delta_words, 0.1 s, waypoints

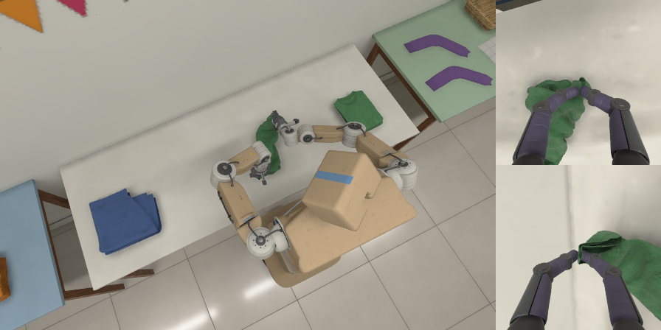R 102 1342 730, -27 58 77, 19 82 -54, 0, tips 0 -7 147, 0 8 148. L 29 1434 441, 0 100 1, -96 0 -27, 0, tips 0 10 144, 0 -6 144. Base. Camera 1512, -2 94 33, 100 2 0

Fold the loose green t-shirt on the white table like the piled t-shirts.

R right 0 tipaway 0t500528483i500462475 L left 11 up 30 away 5 tipaway 0t500481490i500527484 B500500500
